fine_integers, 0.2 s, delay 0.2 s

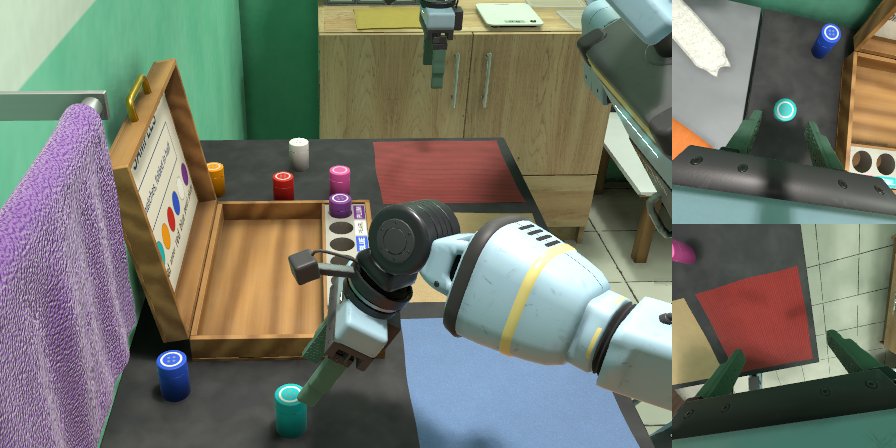R 412 -384 173, 0 0 -100, 0 -100 0, 110. L 633 331 90, 49 -3 -87, -7 -100 0, 59. Base. Camera 623 975 680, -2 -85 -53, -100 2 0
41200,-38425,17310,31415,-7,34,11000,63258,33141,9036,30213,-1007,7990,5863,0,0,0

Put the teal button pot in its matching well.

41195,-38416,17305,31416,-2,30,11000,63814,33143,8255,30215,-1004,7996,5863,1,-4,-2
